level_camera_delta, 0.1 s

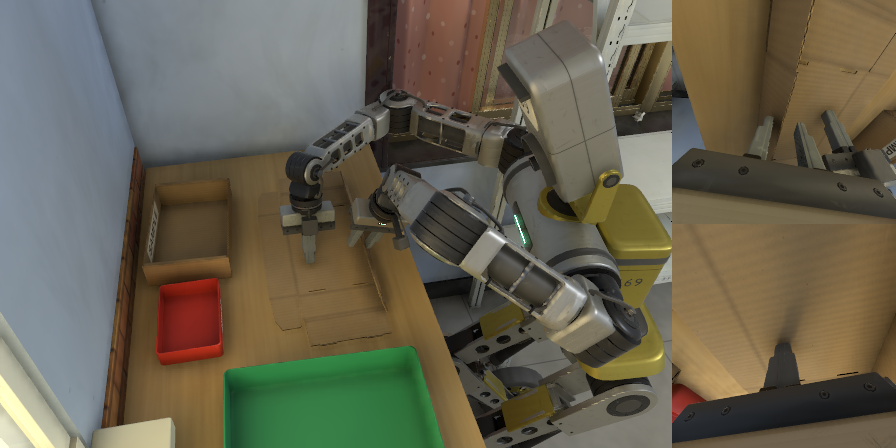R -67 924 873, 2 97 -26, 98 4 19, 0. L 45 878 875, -34 92 20, -93 -31 -18, 30. Base. Camera 940, -1 69 73, 100 1 0

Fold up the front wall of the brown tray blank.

R506517500501499496500 L522483504498500490499 B500500500
